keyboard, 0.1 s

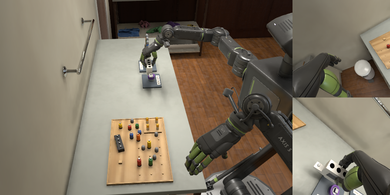R 8 778 1331, -1 100 2, -100 -1 -9, 24, tips 14 27 124, 23 66 125, 5 66 125, -11 42 56, -22 42 51. L 172 613 491, 0 100 0, 96 0 28, 96, tips 15 12 123, 21 -106 124, 4 -106 125, -13 -107 122, -28 -104 102. Base. Camera 949, -1 61 79, 100 1 0

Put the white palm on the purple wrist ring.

R> d5 f6 w19 x15
